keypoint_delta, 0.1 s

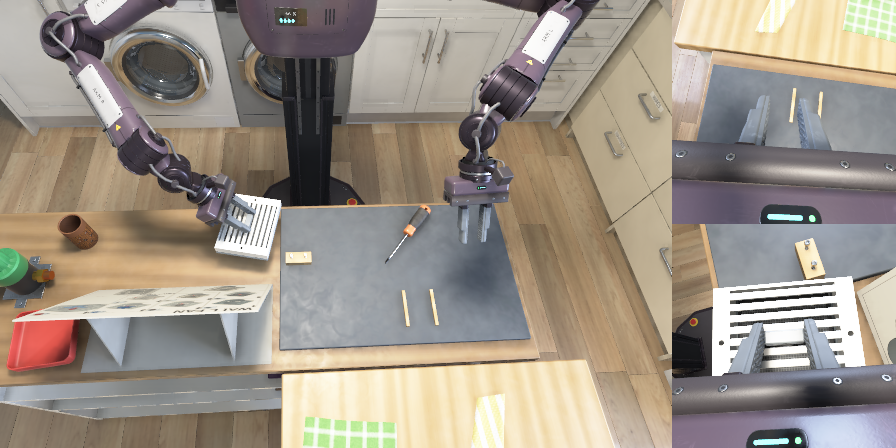R -178 897 508, 64 76 -9, -15 0 -99, 39. L 303 732 388, 8 76 -64, -99 1 -11, 28. Base. Camera 1000, 4 87 49, 100 -4 0

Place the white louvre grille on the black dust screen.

R500501500502499514497499485 L500500500 B500500500
